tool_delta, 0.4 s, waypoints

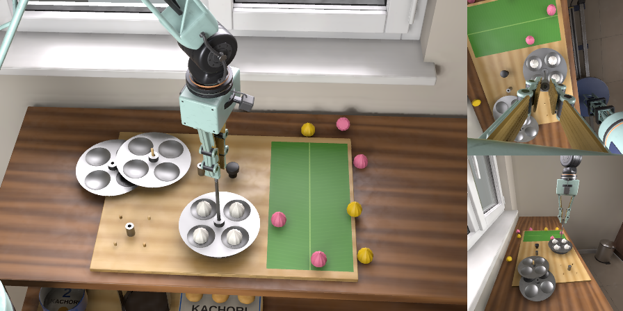R -69 1244 1085, 0 100 0, -38 0 -92, 18. Base. Camera 1509, -2 75 67, 100 2 0

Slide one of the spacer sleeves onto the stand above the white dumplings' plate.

R500500601500500500491 B500500500
